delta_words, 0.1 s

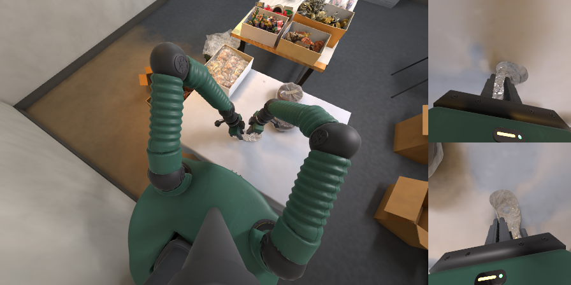R 208 770 366, -17 99 3, -20 -1 -98, 3. L 159 763 339, 40 91 -8, 20 0 98, 24. Camera 787, 0 93 36, 100 0 0

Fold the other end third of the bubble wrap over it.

R right 2 down 3 near 1 tipaway 2 tipleft 7 close 2 L left 3 up 19 near 3 tipleft 3
